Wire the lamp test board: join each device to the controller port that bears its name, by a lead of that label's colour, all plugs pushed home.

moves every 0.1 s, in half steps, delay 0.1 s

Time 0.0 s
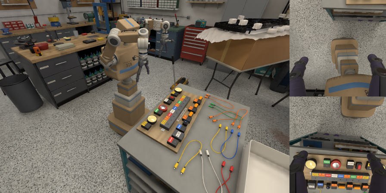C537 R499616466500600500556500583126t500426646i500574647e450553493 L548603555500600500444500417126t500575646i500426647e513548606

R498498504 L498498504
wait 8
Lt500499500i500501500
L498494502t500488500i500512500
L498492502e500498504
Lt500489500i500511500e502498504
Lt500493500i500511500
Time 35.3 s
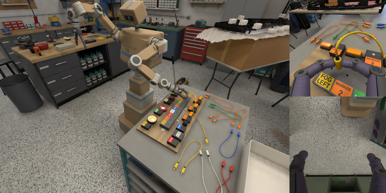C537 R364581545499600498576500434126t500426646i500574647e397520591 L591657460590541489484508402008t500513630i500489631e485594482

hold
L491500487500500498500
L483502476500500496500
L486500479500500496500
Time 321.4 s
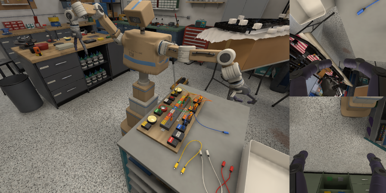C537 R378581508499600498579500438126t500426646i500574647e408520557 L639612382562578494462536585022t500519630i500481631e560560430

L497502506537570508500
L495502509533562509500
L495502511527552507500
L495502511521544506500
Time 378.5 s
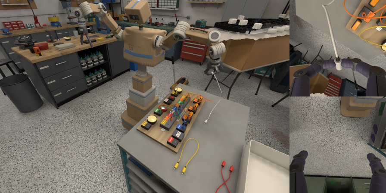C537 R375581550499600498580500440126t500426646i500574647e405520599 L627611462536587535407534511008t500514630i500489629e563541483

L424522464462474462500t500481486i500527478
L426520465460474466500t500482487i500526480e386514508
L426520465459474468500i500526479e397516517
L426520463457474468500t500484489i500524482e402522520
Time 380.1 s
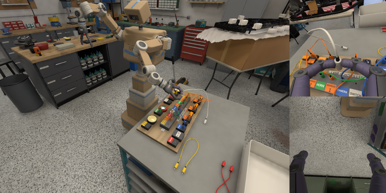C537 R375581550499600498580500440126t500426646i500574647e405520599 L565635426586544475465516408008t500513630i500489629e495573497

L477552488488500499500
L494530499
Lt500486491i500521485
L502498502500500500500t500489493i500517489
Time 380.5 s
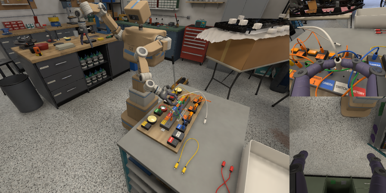C537 R375581550499600498580500440126t500426646i500574647e405520600 L560644423587541472466508406008t500513630i500489629e496584497

Lt500492495i500513492
hold
hold
hold
hold
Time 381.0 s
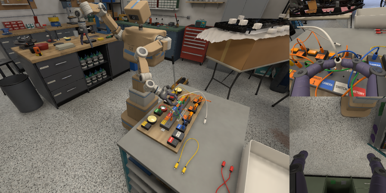C537 R375581550499600498580500440126t500426646i500574647e405520599 L561644423587541472466508406008t500514630i500489629e496584496

L504498502
hold
hold
hold
L498516504496500496500
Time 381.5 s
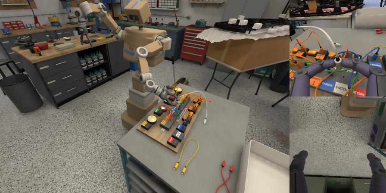C537 R375581550499600498580500440126t500426646i500574647e405520599 L561644423587541472466508406008t500514630i500489629e496585496

L496536504493500495500
L498554502491500493500
L500558502491500493500
L500552502493502495500
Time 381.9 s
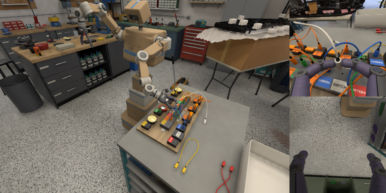C537 R375581550499600498580500440126t500426646i500574647e405520599 L560652423589536470466506406008t500514630i500489629e498592496

L500538502
L500520502t500490494i500514492
hold
L500498504500500500500t500488493i500517490
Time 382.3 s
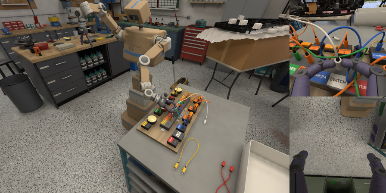C537 R375581550499600498580500440126t500426646i500574647e405520600 L560659423589534469466504406008t500514630i500489629e501600496

Lt500486491i500520487
Lt500483488i500524483
L504498500502500502500t500481487i500526481
L508498497504500504500t500479485i500528478
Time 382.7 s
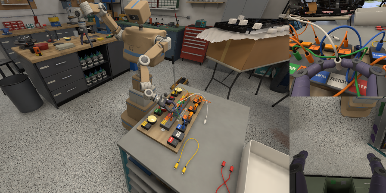C537 R375581550499600498580500440126t500426646i500574647e405520599 L560660423589534469466504406008t500513630i500489629e501600496

L510498495506500503500i500529478
L512498495506500503500t500482488i500526482
L510498495507500505500t500486491i500521487
L508498495507500505500t500489493i500517491
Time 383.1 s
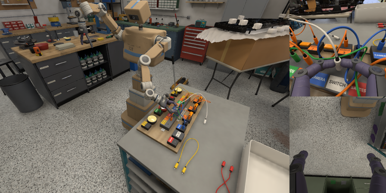C537 R375581550499600498580500440126t500426646i500574647e405520599 L562660421588538471466507406007t500513630i500489630e502599494

L506498497t500490494i500515492
L504500500
L502502502
L502502502
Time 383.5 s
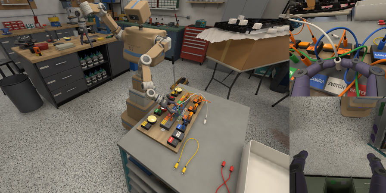C537 R375581550499600498580500440126t500426646i500574647e405520599 L563660421587540472466509406008t500513630i500489630e503598493

L502502504
L502502504
L502504504t500488493i500517490
L502504502t500486491i500520488
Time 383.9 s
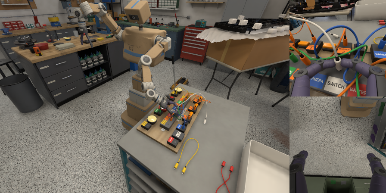C537 R375581550499600498580500439126t500426646i500574647e405520599 L563661421587540472466509406008t500513630i500489630e504598493

L502504502t500484489i500523485
L502506504t500483488i500525482
L502506504t500481486i500527479
L502508504t500479484i500530476
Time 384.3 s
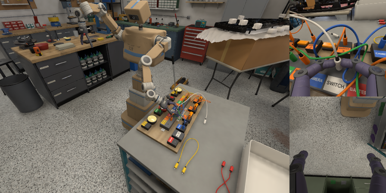C537 R375581551499600498580500439126t500426646i500574647e405520599 L563662420587540472466508406008t500513630i500489630e504599492

L502508504i500530477
L502498502500500500500
hold
L502496502
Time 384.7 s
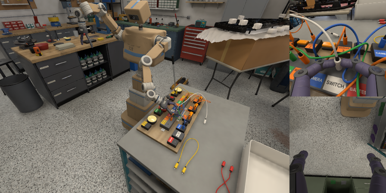C537 R375581551499600498580500440126t500426646i500574647e405520599 L563663420587540472466508406007t500512630i500489630e505599492

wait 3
Lt500480485i500529478
L502498504502500500500t500483488i500525483
L502502504t500487491i500520487
L502506504t500489493i500517490
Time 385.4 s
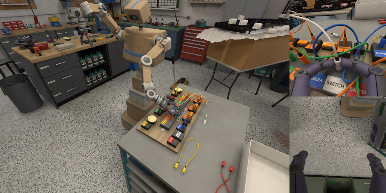C537 R375581550499600498580500440126t500426646i500574647e405520599 L563663420587541472466509406007t500513630i500489630e505599492

L502510504t500487491i500520487
L502512504t500484490i500523485
L502514504t500482488i500526482
L504516504t500481486i500528479
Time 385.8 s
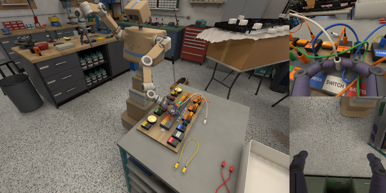C537 R375581551499600498580500439126t500426646i500574647e405520599 L563663420587541472466508406007t500513630i500489630e505600492

L504516504t500479484i500530476
L502518504
L502522504
L504524504
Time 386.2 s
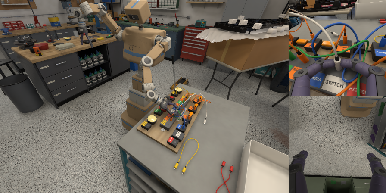C537 R375581551499600498580500439126t500426646i500574647e405520599 L563664420587540472466508406007t500512630i500489630e506601492

L504528504
L502500502502500500500
hold
L504500502
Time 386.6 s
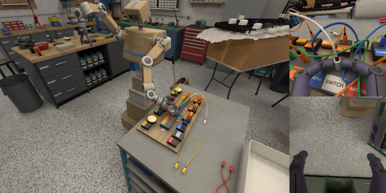C537 R375582551499600498580500439126t500426646i500574647e405520599 L563664420587541472466508406007t500512630i500489630e507601491

hold
hold
hold
L502498502500500500500
hold
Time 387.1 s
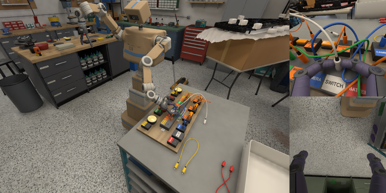C537 R375581551499600498580500439126t500426646i500574647e405520599 L563664420587541472466508406007t500512630i500489630e506600492

hold
hold
L502498502500500500500
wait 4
L502498502500500498500
Le504518504
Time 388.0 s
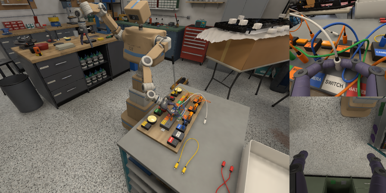C537 R375581551499600498580500440126t500426646i500574647e405520599 L563664420587541472466508406007t500512630i500489630e505600492

hold
Le508522503
Lt500481487i500528479e516522498
Lt500481486i500529478e520522496
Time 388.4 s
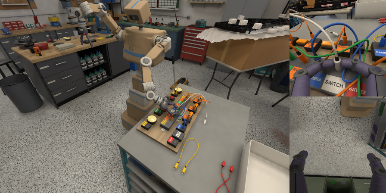C537 R375581551499600498580500439126t500426646i500574647e405520599 L563664420587541472466508406007t500512630i500489630e506602493

L502498502t500480485i500530476e523516490
Le529514485
Li500530477e530510483
L502500504t500487490i500522485
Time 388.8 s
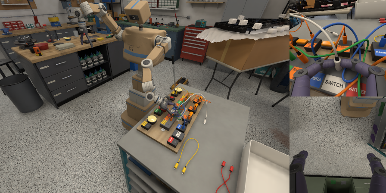C537 R375581551499600498580500439126t500426646i500574647e405520599 L563664420587541472466508406007t500512630i500488630e509606492

L503502506t500499498i500505496
Lt500507501i500494500
Lt500508501i500491501
Lt500507501i500491502
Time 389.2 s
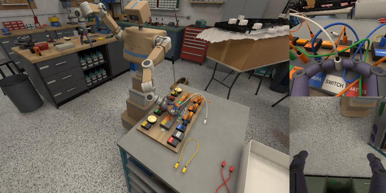C537 R375581551499600498580500439126t500426646i500574647e405520599 L563664420587541472466508406013t500516630i500486629e510607491

Lt500505500i500495501
L503496506i500499500
hold
hold
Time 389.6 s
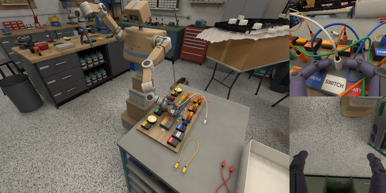C537 R375581550499600498580500440126t500426646i500574647e405520599 L563664420587541472466508406025t500522630i500480631e510607492

L500496504
L498496504t500499500
L495492507
L479478512500502498500t500499500e490494503
L462460518t500499500
L450436521
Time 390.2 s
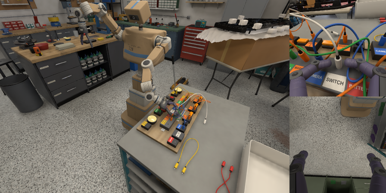C537 R375581550499600498580500440126t500426646i500574647e405520599 L561663421587541472466508406024t500521630i500480631e509607492

L450414521t500499500
L465396516
L485390512
L497386506
